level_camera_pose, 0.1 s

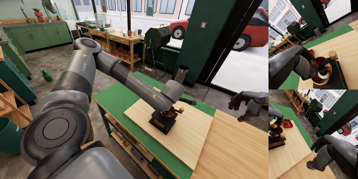R 415 331 241, 1 100 -1, 26 1 97, 42, tips 17 18 124, 26 75 125, 6 76 125, -13 40 67. L 197 451 381, 0 100 0, -32 0 -95, 20, tips 16 -28 123, 25 -66 124, 6 -63 123, -13 -40 61. Camera 1469, 0 66 75, 100 0 0
R604583310501600499526501597042t500500500i500500500m500500500r500500500 L549613345500600500468500405020t500500500i500500500m500500500r500500500

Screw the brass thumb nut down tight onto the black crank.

L550613345501600500428501431005t505474491i499514496m500511495r500499497
